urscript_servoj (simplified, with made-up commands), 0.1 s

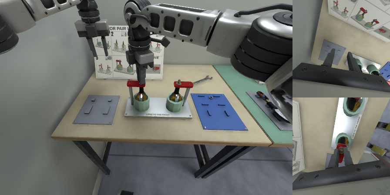R joints 101 -8 -92 54 -80 93 119, 487 86 162, 0 0 -100, -84 -55 0, 16. L joints 107 29 -100 47 102 -99 -146, 586 284 212, 0 0 -100, 29 -96 0, 39. Torso joints 344. Base. Head 8 44. Camera 121 12 421, 71 10 -70, 14 -99 0
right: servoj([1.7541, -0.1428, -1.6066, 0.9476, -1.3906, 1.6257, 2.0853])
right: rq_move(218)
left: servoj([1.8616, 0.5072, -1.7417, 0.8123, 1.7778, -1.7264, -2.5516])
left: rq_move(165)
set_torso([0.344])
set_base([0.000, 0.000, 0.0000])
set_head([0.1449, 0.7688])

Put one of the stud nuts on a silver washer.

right: servoj([1.7630, -0.1367, -1.6240, 0.9562, -1.3696, 1.6089, 2.5651])
right: rq_move(255)
left: servoj([1.8614, 0.5063, -1.7418, 0.8105, 1.7778, -1.7266, -2.5525])
set_base([0.000, 0.000, -0.0001])
set_head([0.1421, 0.7679])
